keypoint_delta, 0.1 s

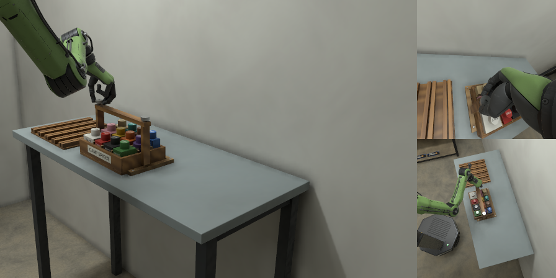R -367 376 1524, -19 98 11, 98 18 10, 20, tips 14 27 125, 24 60 125, 6 63 124, -10 41 59. Base. Camera 557, 1 32 95, 100 -4 0

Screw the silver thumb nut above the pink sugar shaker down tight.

R497500500502501493509499507t500499500i500503500m500502500r500500501 B500500500
